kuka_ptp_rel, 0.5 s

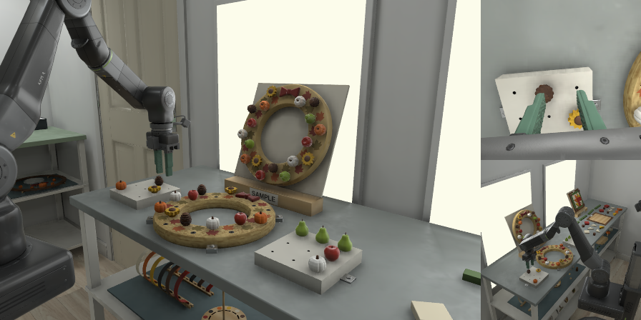R joints -5 42 83 0 54 19, 582 -22 81, 0 -1 -100, -24 -97 1, 41. Torso joints 443. Base. Camera -280 -783 384, 85 48 -23, 49 -87 0

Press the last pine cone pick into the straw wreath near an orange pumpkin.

PTP_REL {A1 -2.57, A2 0.32, A3 -0.14, A4 -0.01, A5 -0.18, A6 2.58}
